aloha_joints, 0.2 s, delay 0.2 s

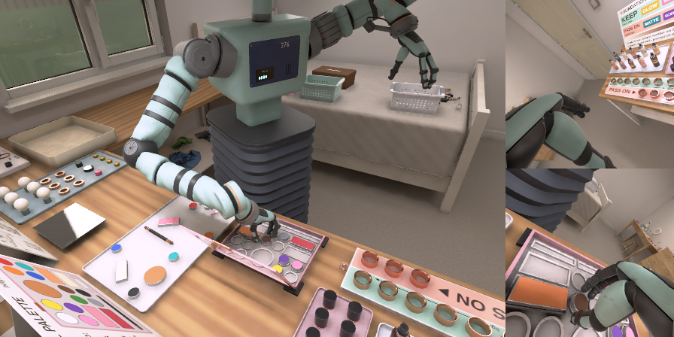R joints 12 49 -31 101 -121 74 95, 348 -229 32, 0 0 -100, 7 100 0, 28, tips 12 18 105, 21 59 106, 5 59 106. L joints 113 79 -88 131 -127 86 -124, 419 177 410, 0 0 -100, -100 0 0, 81, tips 13 10 103, 18 -89 104, 3 -90 105. Torso joints 325. Base. Camera 863 -554 642, -73 43 -53, 53 85 -4
[1.965, 1.377, -1.544, 2.293, -2.214, 1.496, -2.167, 1.00, 0.013, 0.010, 0.103, 0.018, -0.089, 0.104, 0.003, -0.090, 0.105, 0.218, 0.862, -0.533, 1.757, -2.104, 1.299, 1.652, 0.35, 0.012, 0.018, 0.105, 0.021, 0.059, 0.106, 0.005, 0.059, 0.106, 0.325, 0.000, 0.000, 0.000]

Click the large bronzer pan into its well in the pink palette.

[1.968, 1.378, -1.543, 2.295, -2.213, 1.499, -2.167, 1.00, 0.013, 0.010, 0.103, 0.018, -0.089, 0.104, 0.003, -0.090, 0.105, 0.086, 1.014, -0.395, 1.879, -1.996, 1.321, 1.615, 0.83, 0.012, 0.000, 0.105, 0.020, 0.079, 0.105, 0.005, 0.079, 0.105, 0.324, 0.000, 0.000, 0.000]
